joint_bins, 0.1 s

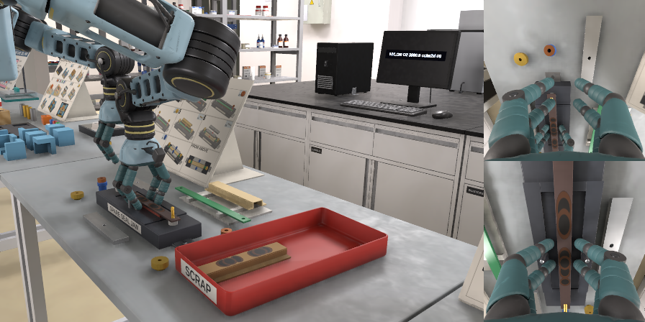R joints 64 18 -100 100 -118 77 88, 353 -3 895, 0 0 -100, -100 1 0, 29, tips 19 -22 131, 19 22 131, -19 22 131, -19 -22 131. L joints 66 52 -91 117 -113 79 67, 383 169 951, 0 0 -100, 100 -1 0, 29, tips 18 22 131, 19 -23 131, -19 -22 131, -19 22 131. Torso joints 831. Base. Camera -53 -843 1232, 60 75 -27, 78 -62 0

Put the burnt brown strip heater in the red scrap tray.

128 128 128 128 128 128 128 52 128 132 128 128 124 128 128 125 128 128 131 128 128 128 128 128 128 128 128 66 128 128 128 128 128 128 128 128 128 128 128 128 128 128 128 128
